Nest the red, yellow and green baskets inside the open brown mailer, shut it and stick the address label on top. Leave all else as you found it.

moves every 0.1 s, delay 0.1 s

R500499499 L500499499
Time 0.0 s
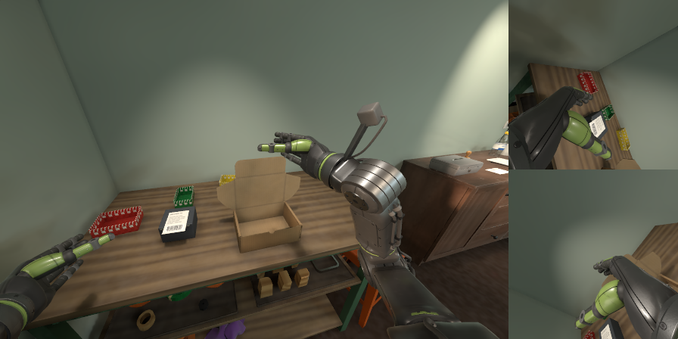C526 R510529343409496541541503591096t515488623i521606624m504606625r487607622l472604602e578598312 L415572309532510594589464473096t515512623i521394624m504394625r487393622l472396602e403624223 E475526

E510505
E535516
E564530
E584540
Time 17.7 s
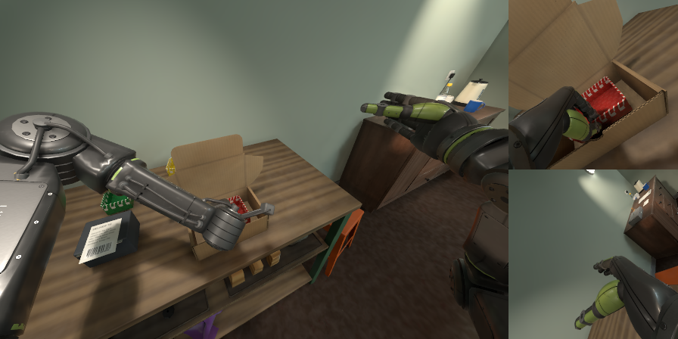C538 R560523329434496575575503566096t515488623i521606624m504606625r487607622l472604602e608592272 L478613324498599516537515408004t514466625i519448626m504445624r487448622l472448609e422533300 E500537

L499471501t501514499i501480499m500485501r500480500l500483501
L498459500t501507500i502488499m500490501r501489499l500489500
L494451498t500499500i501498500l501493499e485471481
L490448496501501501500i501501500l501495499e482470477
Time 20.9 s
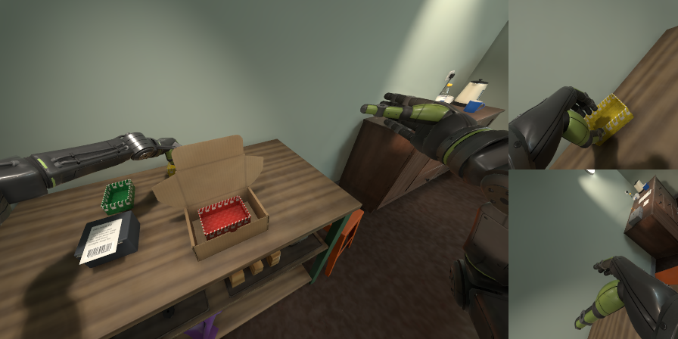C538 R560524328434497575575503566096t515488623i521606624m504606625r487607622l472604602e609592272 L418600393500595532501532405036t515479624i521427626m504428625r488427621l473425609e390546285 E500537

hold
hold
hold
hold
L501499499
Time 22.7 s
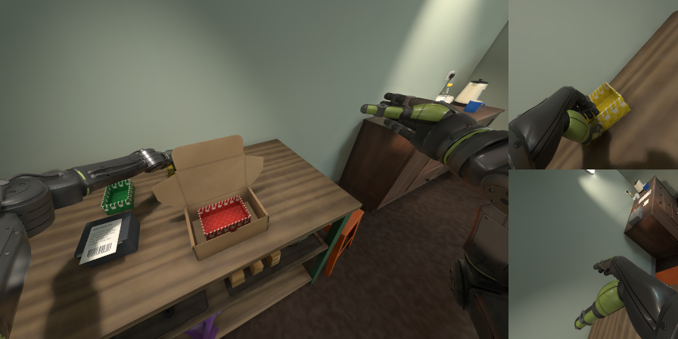C538 R560524328434497575575503566096t515488623i521606624m504606625r487607622l472604602e609592272 L417616400499595532504532405016t515470624i521439626m504438625r488436621l472436609e397556291 E500537

Lt500496500i500506500m500505500r500504500l500505500
Lt500496500i500506500m500505500r500504500l500505500
Lt500496500i500505499m500505500r500504500l500505500
Lt500496500m500505500r500504500l500505500
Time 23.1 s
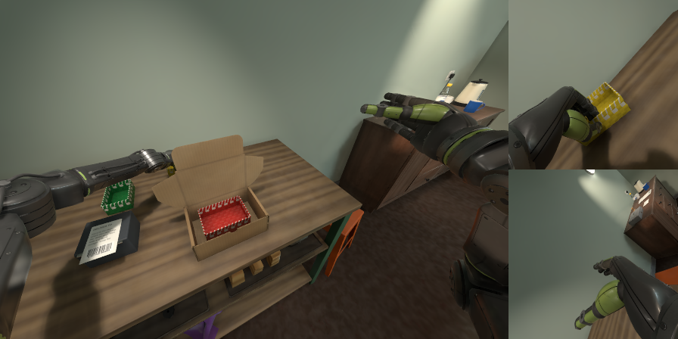C538 R560524328434497575575503566096t515488623i521606624m504606625r487607622l472604602e608592272 L417616400499595532504533406005t515466624i521446626m504444626r488441621l472442609e397556291 E500537

L500498499t500498499i500504498m500500499r500510500l500508500
Re501500500 L500493499t501493497i499506498m500500498r500510500e501493501
L500486499t501488496i499508498m500502498
L501474499t501485495i499508497r500501499
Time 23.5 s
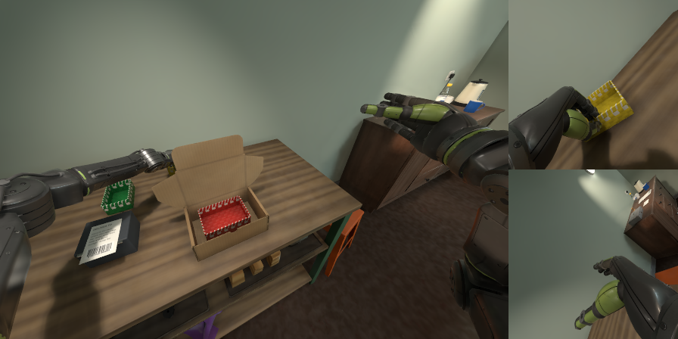C538 R560523328434497575575503566096t515488623i521606624m504606625r487607622l472604602e609592272 L417615400499595532504532405001t515464624i521449625m504447625r487449622l472450609e397555291 E500537

L500467499i499509496r500501500
L500477498i499510496m500502499
L500492498m500502499r500501499
Lr501503499
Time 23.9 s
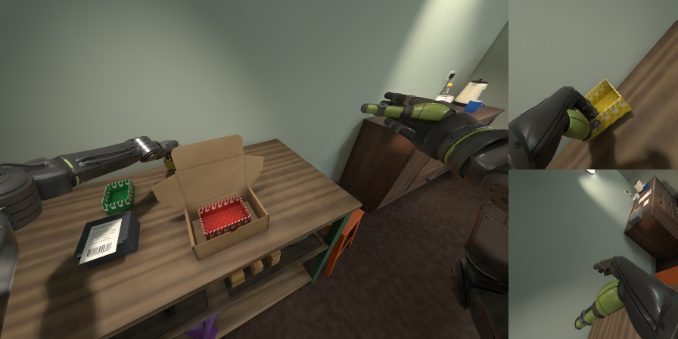C538 R560523328434496575575503566096t515488623i521606624m504606625r487607622l472604602e609592272 L417605400499595533504533406000t515462624i521449626m504449624r487450622l472451609e396550290 E500537

hold
L500496497
L496483485498499500500
L490469472496497501500
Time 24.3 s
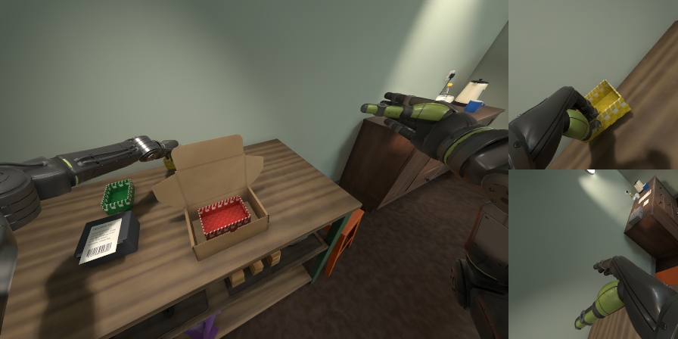C538 R560523328434497575575503566096t515488623i521606624m504606625r487607622l472604602e609592272 L417604399498595532504532405000t515463624i521449626m504449624r488451622l472451609e394548288 E500537

L486464466495496501500e479477476
L485465465496497500500e480479475
L484467464
L484469462500501500500
